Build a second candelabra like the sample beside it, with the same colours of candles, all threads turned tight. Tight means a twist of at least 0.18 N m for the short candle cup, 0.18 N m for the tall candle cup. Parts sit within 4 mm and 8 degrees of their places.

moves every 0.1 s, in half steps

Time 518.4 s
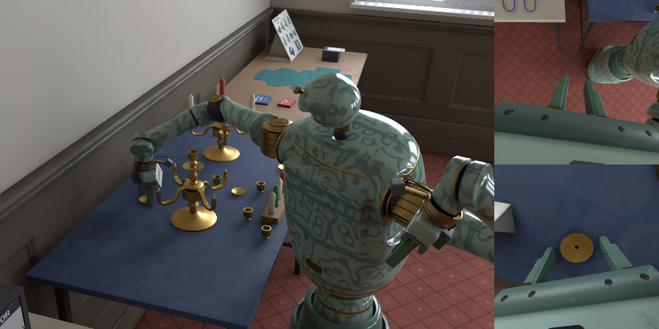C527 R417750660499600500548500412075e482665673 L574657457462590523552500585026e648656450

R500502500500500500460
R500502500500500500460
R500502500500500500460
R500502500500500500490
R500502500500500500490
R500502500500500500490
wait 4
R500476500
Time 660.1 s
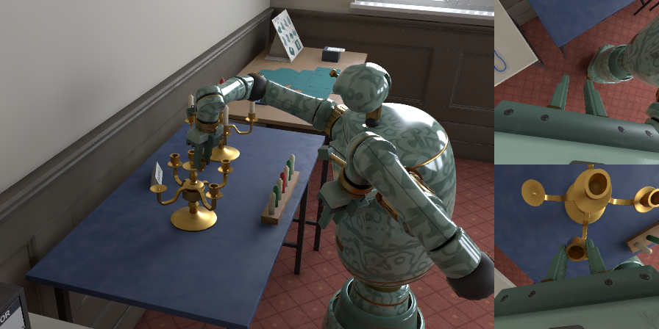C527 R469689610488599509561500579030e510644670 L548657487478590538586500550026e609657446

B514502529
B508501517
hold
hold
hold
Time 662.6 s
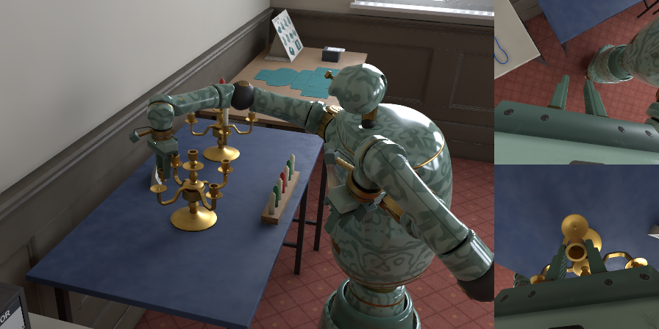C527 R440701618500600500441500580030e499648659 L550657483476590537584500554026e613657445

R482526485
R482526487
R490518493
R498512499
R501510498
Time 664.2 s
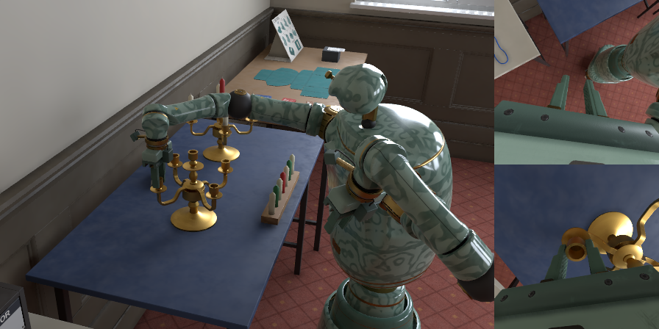C527 R437708615500600500541500591030e497654654 L550657483476590537584500554026e613657445

R500504500502620501500
R502504501502620501500
R502504501502620501500
R502504501503620499500
R502504501503620499500
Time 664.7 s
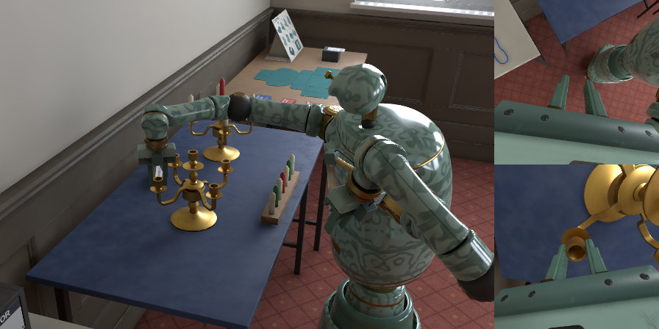C527 R436708615500600500600500509030e497656654 L550657483476590537584500554026e613657445

R504504502502620501500
R504504502500620500500
R504504502500622500500
R504504502500620500500e500522500
R505504502500614500500
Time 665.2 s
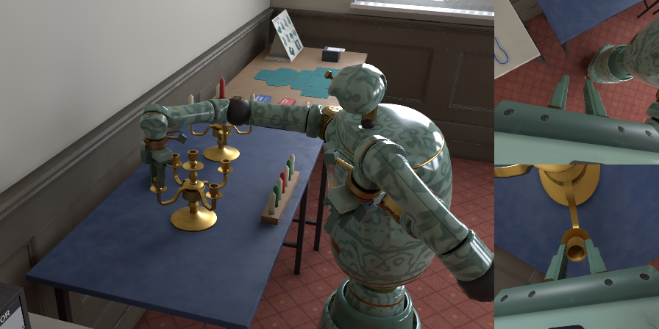C527 R436708615500600500556500417030e497659653 L550657483476590537584500554026e613657445

R505504502500582500500
R506504501501546498500
R506504501501524498500
R506504501501514498500
R506504501501508498500
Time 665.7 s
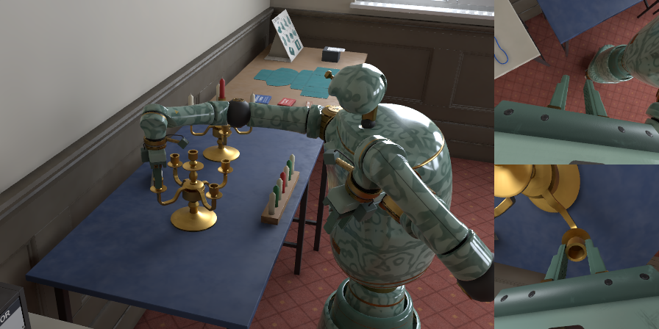C527 R436708615500600500526500403030e497661653 L550657483476590537584500554026e613657445

hold
hold
R506504501501500498513
hold
hold
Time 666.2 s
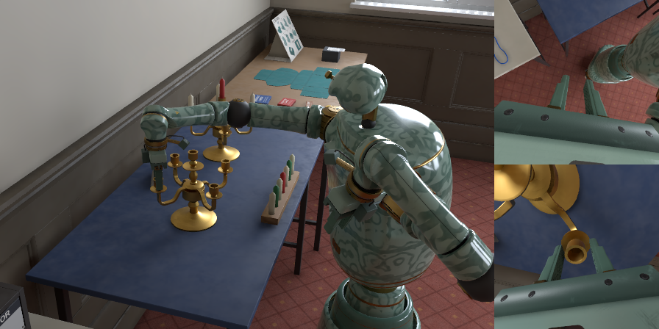C527 R437708615501600500526500403043e497662653 L550657483476590537584500554026e613657445

hold
R502498501500492500500
R502498501500452500500
R499498502500406500500
R499498502498384499500
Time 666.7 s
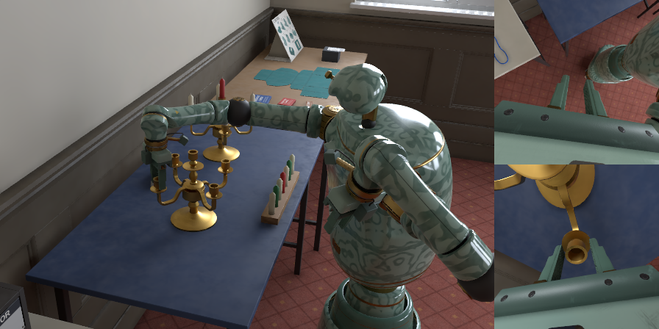C527 R436708615500600500565500424043e497660653 L550657483476590537584500554026e613657445

R500498500498378499500
R500498500500378500500
R500496500500376500500
R500498500498376499500
R502498501498378499500
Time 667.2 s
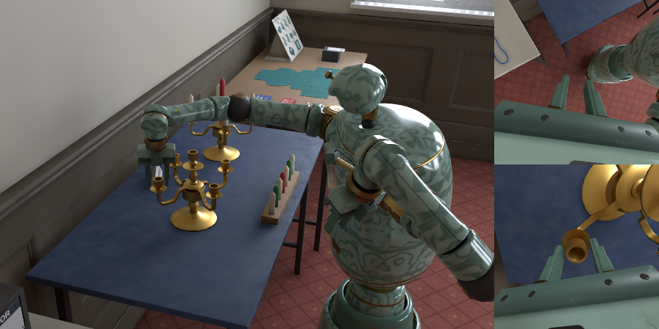C527 R436708615500600500597500524043e497657654 L550657483476590537584500554026e613657445

R502498501500378500500
R500498500500378500500
R500498500500376500500
R500498500498378499500
R500498500499378497500
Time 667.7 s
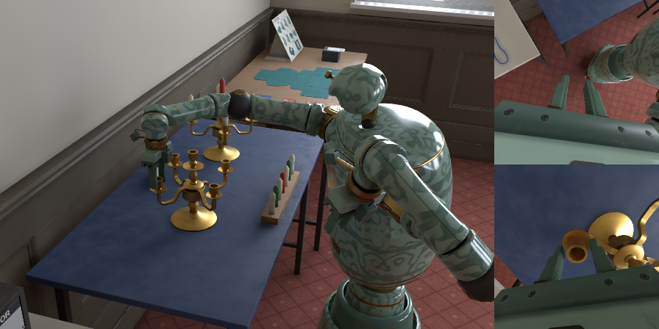C527 R436708615500600500523500597043e497654654 L550657483476590537584500554026e613657445

R500496500500378500500
R502498501500376500500
R501500503498376499500
R500500500498378499500
R500498500498378499500
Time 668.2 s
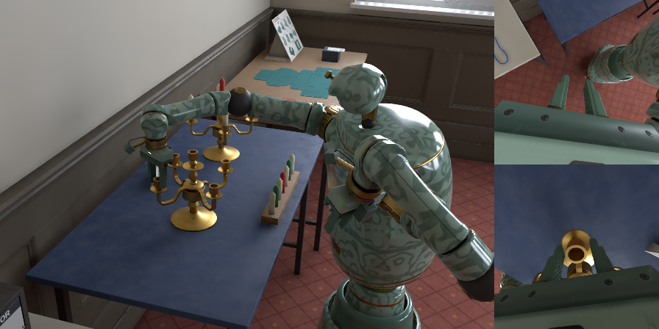C527 R436708615500600500423500564043e497652653 L550657483476590537584500554026e613657445

R502498501500378500500
R502498501500378500500
R502498501499378497500
R500498500499378497500
R500498500498376499500
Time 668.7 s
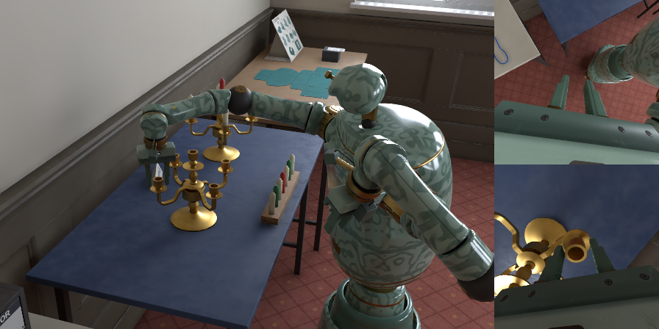C527 R436708615501600500408501460043e498650652 L550657483476590537584500554026e613657445

R502500501498376499500
R502500501500378500500
R502500501500386500500
R500498500500426500500
hold
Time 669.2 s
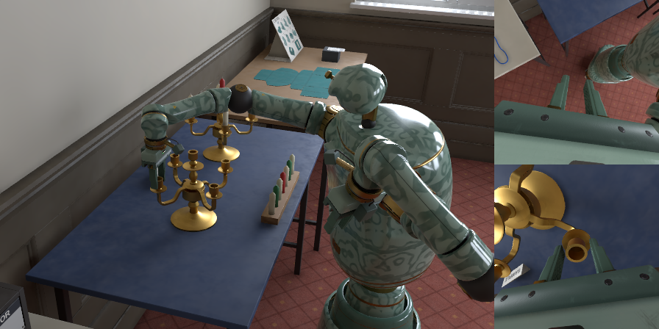C527 R436708615500600500473500404043e498649652 L550657483476590537584500554026e613657445

R500498500500496500500
hold
hold
R502500501500500500460
R502500501500500500460
R502498501500500500462
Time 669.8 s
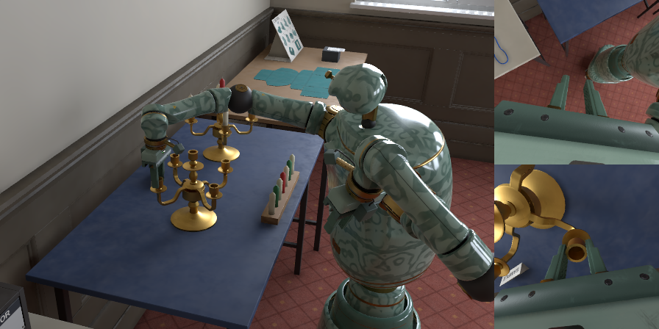C527 R436708615500600500473500404030e498649652 L550657483476590537584500554026e613657445

hold
R502498501500508500500
R502498501500548500500
R502498501500592500500
R500500500502614501500
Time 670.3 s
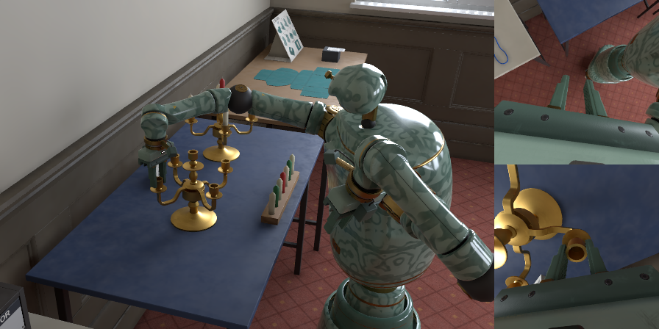C527 R436708615501600500435500424030e498649652 L550657483476590537584500554026e613657445

R500500500502618501500
R500498500502618501500
R500500500502620501500e498512504
R500500500502620501500
R500500500502620501500
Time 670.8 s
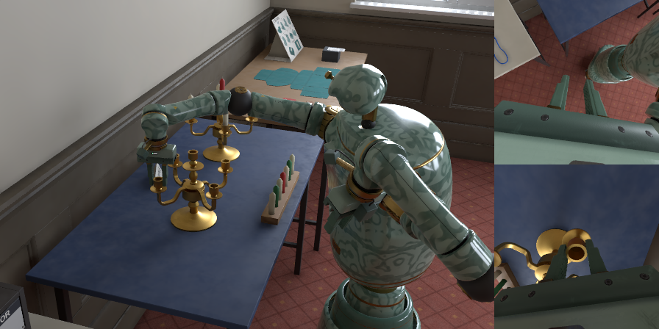C527 R436708615500600500402500521030e498651653 L550657483476590537584500554026e613657445

R500500500502618501500
R498500499502618501500
R498500499502618501500
R498500499501620503500
R498500499501620503500
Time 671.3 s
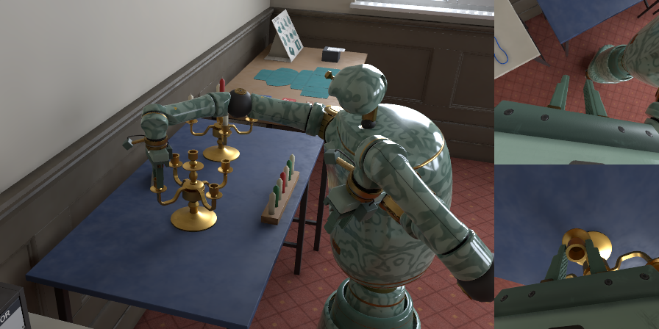C527 R437708615501600500472500596030e497653653 L550657483476590537584500554026e613657445

R498500499501618503500
R498500499501620503500
R497500501502620501500
R497500501502618501500
R497500501504618502500
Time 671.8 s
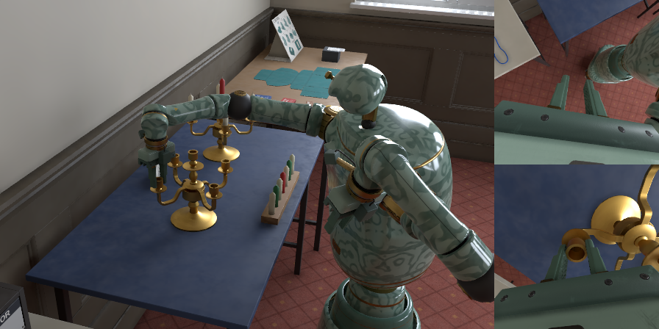C527 R437708615500600499571500571030e497655654 L550657483476590537584500554026e613657445

R497500501504618502500
R499500502502620501500
R500500500502620501500
R500500500502620501500
R500500500502618501500
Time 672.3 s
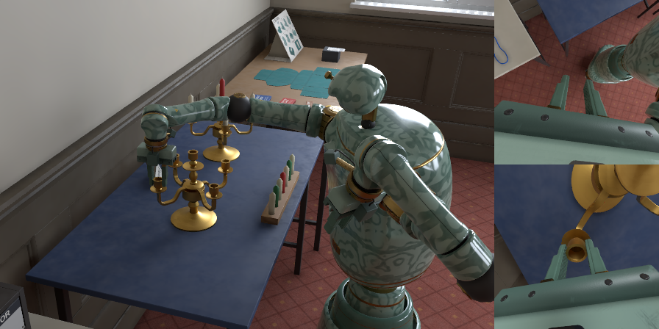C527 R436708615500600500596500472030e497657654 L550657483476590537584500554026e613657445

R500500500502618501500
R500500500500620500500e499518497
R500500500500614500500
R500500500500580500500
R500500500500544500500
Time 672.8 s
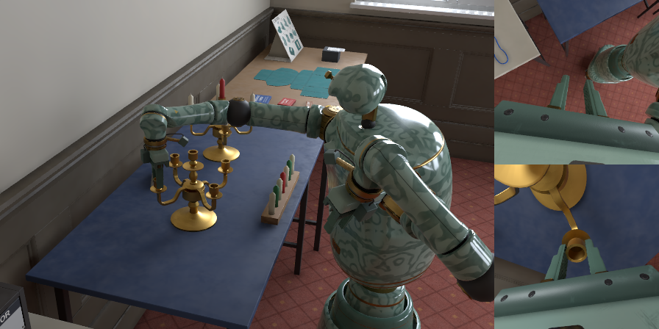C527 R436708615501600500538500408030e497660653 L550657483476590537584500554026e613657445

R500500500502522501500
R500500500502514501500
hold
hold
R500500500499500502513
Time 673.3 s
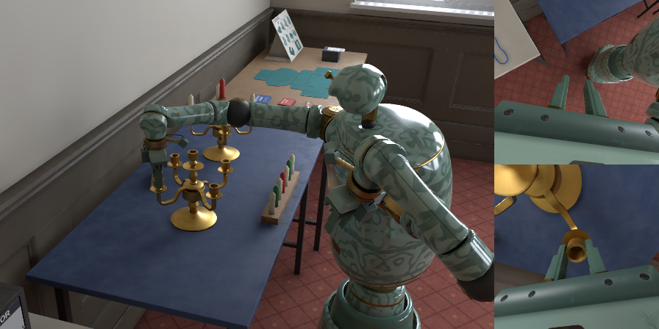C527 R436708615501600500530500405032e497661653 L550657483476590537584500554026e613657445

hold
hold
hold
R502498501502492501500
R502498501500450500500
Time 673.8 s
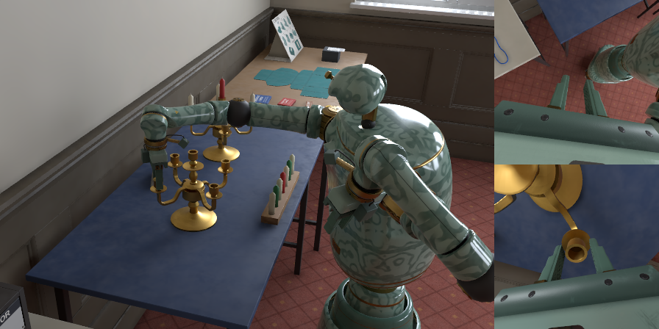C527 R436708615500600500535500406043e497661653 L550657483476590537584500554026e613657445

R500498500500406500500
R500498500500384500500
R502498501501380498500
R502498501499378497500
R502500501498378499500
